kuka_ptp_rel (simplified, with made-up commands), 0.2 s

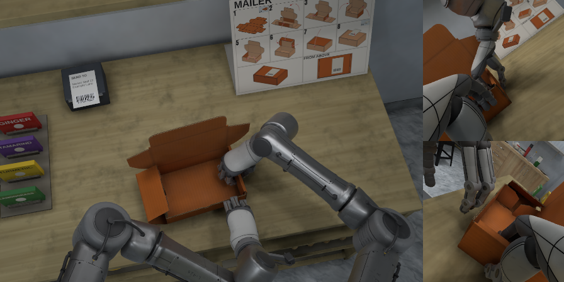R joints 38 47 -40 93 91 -75 -61, 597 -228 18, 0 0 -100, -12 99 0, 3, tips 17 42 132, 25 62 134, 8 62 133, -10 62 129. L joints 76 -3 -105 102 27 -102 131, 457 -205 55, 22 1 -97, -97 -2 -22, 72, tips 11 -7 134, 25 -95 135, 7 -95 136, -11 -95 132. Torso joints 755. Base. Camera 162 -68 1298, 40 -8 -91, -20 -98 0

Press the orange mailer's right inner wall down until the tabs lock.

R: GRIP(0.0)
R: SET_index({index_x 0.8, index_y 1.0, index_z 0.1})
L: PTP_REL {A1 0.28, A2 0.96, A3 -0.08, A4 -0.24, A5 -0.45, A6 1.60, A7 -0.99}
